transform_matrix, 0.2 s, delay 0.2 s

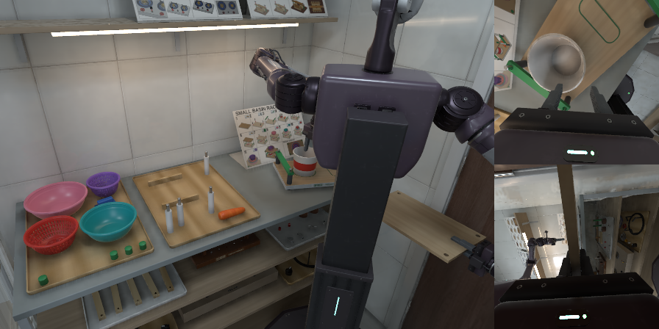R 150 -388 42, 70 71 -2, -2 -2 -100, 12. L 470 154 169, 6 7 -100, -45 -89 -9, 54. Base. Camera -909 110 823, 85 21 -48, 26 -97 2
right matrix: 0.712 -0.017 0.702 0.150 -0.702 -0.016 0.712 -0.388 -0.001 -1.000 -0.024 0.042; gripper: 0.012
left matrix: 0.889 -0.454 0.063 0.470 -0.458 -0.886 0.072 0.154 0.024 -0.093 -0.995 0.169; gripper: 0.054
base: 0.000 0.000 0.000

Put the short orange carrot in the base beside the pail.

right matrix: 0.712 0.000 0.702 0.150 -0.702 0.002 0.712 -0.387 -0.001 -1.000 0.002 0.044; gripper: 0.000
left matrix: 0.968 -0.244 0.057 0.441 -0.248 -0.966 0.077 0.176 0.036 -0.089 -0.995 0.178
